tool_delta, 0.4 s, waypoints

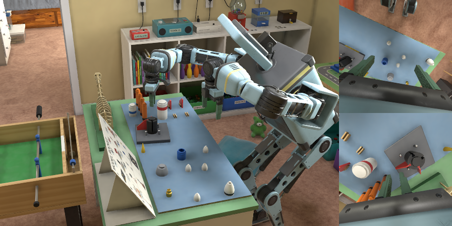R -90 939 1808, -1 100 0, -21 0 -98, 22. L 183 835 1534, 0 100 0, 42 0 -91, 110. Base. Camera 1096, 0 48 88, 100 0 0

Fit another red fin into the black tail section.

R540390491501501551500 L500500500 B500500500
